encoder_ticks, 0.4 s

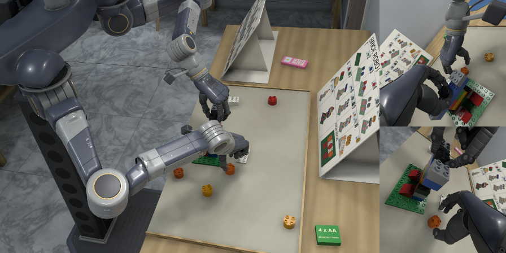R joints 39 68 -92 84 89 -54 -35, 495 -57 58, 0 0 -100, 27 96 0, 43, tips 15 18 124, 24 76 125, 6 76 125, -10 40 66, -21 39 59. L joints 34 90 -98 117 51 -66 70, 433 37 148, 1 -1 -100, -92 39 -1, 23, tips 15 -26 124, 24 -64 125, 7 -63 124, -10 -43 56, -22 -42 51. Torso joints 549. Base. Camera 667 -898 976, -24 71 -67, 97 24 -9
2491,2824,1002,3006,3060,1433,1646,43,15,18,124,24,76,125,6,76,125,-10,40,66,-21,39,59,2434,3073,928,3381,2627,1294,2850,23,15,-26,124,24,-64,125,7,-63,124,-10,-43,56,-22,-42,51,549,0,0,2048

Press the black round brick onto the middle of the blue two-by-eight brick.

2493,2825,1002,3009,3059,1433,1648,43,15,17,124,24,76,125,6,76,125,-10,40,65,-21,40,59,2432,3071,925,3382,2627,1291,2852,30,16,-21,124,25,-68,125,7,-67,125,-10,-42,56,-21,-41,51,548,0,0,2048
